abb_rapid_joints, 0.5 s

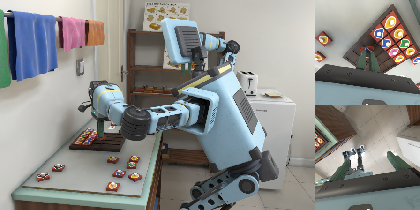R joints 38 129 34 121 143 -96 44, 311 -300 1133, 0 0 -100, 0 -100 0, 110. L joints 129 77 -83 110 96 -103 88, 446 427 935, 0 1 -100, 81 -58 -1, 10. Torso joints 327. Base. Camera -266 1342 1392, 41 -87 -27, -90 -43 3
T_ROB_R: MoveAbsJ [37.6,129.2,33.5,120.8,143.3,-96.3,44.5], vmax, fine, tool0;
T_ROB_R: g_MoveTo 110.0;
T_ROB_L: MoveAbsJ [129.0,76.7,-82.8,110.0,95.9,-102.5,88.4], vmax, fine, tool0;
T_ROB_L: g_MoveTo 10.2;
Set_torso [326.6];
Set_base [0.0,0.0,0.0];

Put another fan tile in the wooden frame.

T_ROB_R: MoveAbsJ [37.8,129.3,33.7,120.6,143.5,-96.4,44.5], vmax, fine, tool0;
T_ROB_L: MoveAbsJ [130.6,61.8,-86.3,105.0,96.6,-99.6,128.7], vmax, fine, tool0;
T_ROB_L: g_MoveTo 0.0;
Set_torso [325.3];
Set_base [-0.1,0.2,0.0];
